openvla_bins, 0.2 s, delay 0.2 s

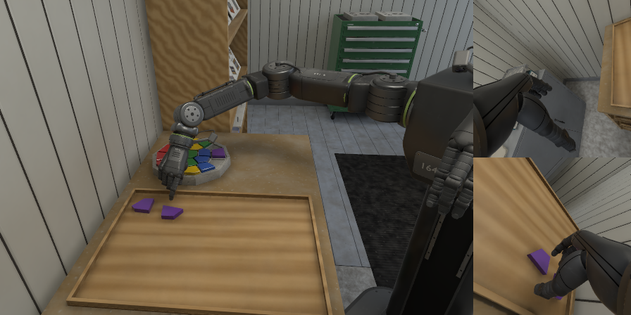R -164 85 883, -18 83 53, -16 51 -84, 37, tips 13 5 105, 12 73 105, 5 37 62, -8 34 56, -18 33 50. L 277 36 417, 2 86 51, 77 -33 54, 81, tips 13 10 103, 18 -89 104, 3 -90 105, -11 -90 102, -24 -88 86. Base. Camera 586, -1 -86 -51

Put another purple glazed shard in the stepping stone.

127 132 127 128 128 128 117 128 128 128 128 128 128 128 128 128 128 128 128 128 128 128 128 128 128 128 128 128 255 128 128 128 128 128 128 128 128 128 128 128 128 128 128 128 128 128 128
